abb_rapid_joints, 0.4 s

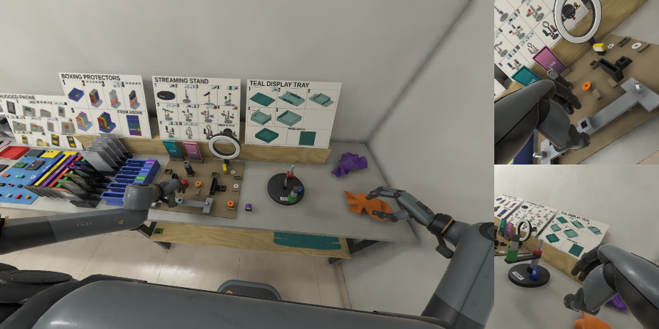R joints -11 14 41 113 84 -83 -43, 430 -404 182, 32 50 -81, 82 28 49, 36, tips 17 20 124, 26 73 125, 6 73 125, -15 73 121. L joints 11 89 -63 118 1 -30 91, 446 340 71, 0 0 -100, -100 2 0, 46, tips 16 -15 124, 26 -78 125, 6 -78 124, -13 -40 66. Torso joints 759. Head 6 50. Camera 127 8 710, 64 7 -77, 10 -99 0
T_ROB_R: MoveAbsJ [-11.4,13.8,41.3,113.0,83.6,-83.1,-42.6], vmax, fine, tool0;
T_ROB_R: g_MoveTo 35.9;
T_ROB_R: Set_thumb [17.2,20.4,123.6];
T_ROB_R: Set_index [25.9,72.9,124.7];
T_ROB_R: Set_middle [5.6,72.6,124.6];
T_ROB_R: Set_ring [-14.9,73.2,121.2];
T_ROB_L: MoveAbsJ [11.3,89.2,-63.4,118.3,0.6,-29.9,90.9], vmax, fine, tool0;
T_ROB_L: g_MoveTo 46.1;
T_ROB_L: Set_thumb [16.3,-15.2,123.9];
T_ROB_L: Set_index [26.3,-77.8,124.9];
T_ROB_L: Set_middle [5.6,-78.0,124.5];
T_ROB_L: Set_ring [-13.1,-40.3,66.4];
Set_torso [759.2];
Set_head [5.9,50.0];

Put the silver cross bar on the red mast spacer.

T_ROB_R: g_MoveTo 36.1;
T_ROB_R: Set_thumb [17.2,20.8,123.8];
T_ROB_R: Set_index [25.8,72.7,124.8];
T_ROB_R: Set_middle [5.6,72.8,124.7];
T_ROB_R: Set_ring [-15.4,73.1,121.2];
T_ROB_L: MoveAbsJ [9.6,83.6,-63.4,112.8,-3.0,-29.2,91.0], vmax, fine, tool0;
T_ROB_L: g_MoveTo 45.6;
T_ROB_L: Set_thumb [16.5,-15.3,124.0];
T_ROB_L: Set_index [26.1,-77.5,124.9];
T_ROB_L: Set_middle [5.6,-78.1,124.4];
T_ROB_L: Set_ring [-13.3,-40.0,66.2];
